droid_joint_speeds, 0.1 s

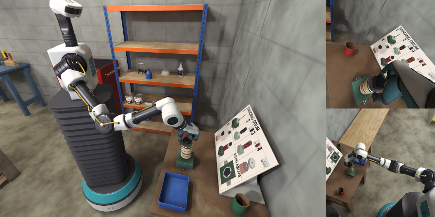R joints 34 36 79 44 -80 -19, 563 -450 169, -1 -1 -100, 97 24 -1, 36, tips 15 11 124, 15 82 125, 6 43 74, -10 40 66, -22 39 59. Torso joints 411. Base. Camera 354 -983 717, 13 83 -54, 99 -16 -1

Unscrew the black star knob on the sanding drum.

[-0.08, -0.52, 0.19, -1.78, -0.14, 1.96, 0.62, 0.000, 0.000, 0.000, 0.000, 0.000, 0.000, 0.000, 0.000, 0.000, 0.000, 0.000, 0.000, 0.000, 0.000, 0.000, 0.000, 0.000, 0.000, 0.00]
